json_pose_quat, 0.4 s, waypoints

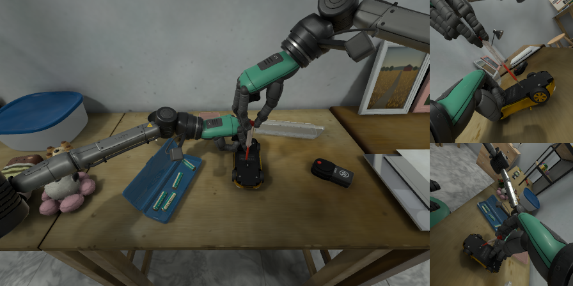R 554 -41 180, -1 5 -100, -15 99 5, 2, tips 16 38 124, 24 57 125, 6 53 125, -10 43 56, -22 41 52. L 607 -37 50, 11 -59 -80, -11 80 -60, 0, tips 21 -44 80, 17 -50 125, 6 -44 74, -10 -40 66, -22 -39 60. Base. Head 5 25. Camera 223 7 415, 74 7 -67, 8 -100 -2
{"right": {"position": [0.554, -0.041, 0.180], "rotation": [0.002, 0.077, -0.997, -0.025], "gripper": 0.002, "thumb": [0.016, 0.038, 0.124], "index": [0.024, 0.057, 0.125], "middle": [0.006, 0.053, 0.125], "ring": [-0.010, 0.043, 0.056], "little": [-0.022, 0.041, 0.052]}, "left": {"position": [0.607, -0.037, 0.050], "rotation": [0.033, -0.069, 0.947, -0.312], "gripper": 0.000, "thumb": [0.021, -0.044, 0.080], "index": [0.017, -0.050, 0.125], "middle": [0.006, -0.044, 0.074], "ring": [-0.010, -0.040, 0.066], "little": [-0.022, -0.039, 0.060]}, "base": [0.000, 0.000, 0.000], "head": [0.081, 0.429]}

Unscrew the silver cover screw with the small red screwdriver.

{"right": {"position": [0.552, -0.043, 0.180], "rotation": [-0.011, -0.302, -0.953, -0.026], "gripper": 0.000, "thumb": [0.017, 0.048, 0.121], "index": [0.023, 0.048, 0.123], "middle": [0.006, 0.052, 0.124], "ring": [-0.011, 0.043, 0.056], "little": [-0.022, 0.041, 0.051]}, "left": {"position": [0.607, -0.037, 0.048], "rotation": [0.033, -0.069, 0.947, -0.311], "thumb": [0.021, -0.044, 0.081], "index": [0.016, -0.053, 0.125]}, "head": [0.078, 0.429]}
